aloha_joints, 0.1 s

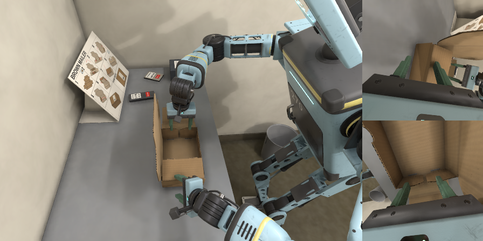R joints 106 23 -87 87 -100 89 -27, 541 -98 82, 2 -1 -100, 100 0 2, 67. L joints 105 55 -102 101 -74 20 38, 570 173 73, 41 -68 -60, -1 -67 75, 58. Torso joints 417. Base. Camera 591 559 801, -6 -69 -72, -100 8 0
[1.827, 0.963, -1.778, 1.756, -1.298, 0.357, 0.663, 0.53, 1.850, 0.410, -1.513, 1.515, -1.742, 1.554, -0.467, 0.61, 0.417, 0.000, 0.000, 0.000]

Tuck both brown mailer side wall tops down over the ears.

[1.953, 0.910, -1.887, 1.791, -1.469, 0.357, 0.892, 0.53, 1.838, 0.414, -1.524, 1.524, -1.764, 1.534, -0.460, 0.61, 0.415, 0.000, 0.000, 0.000]
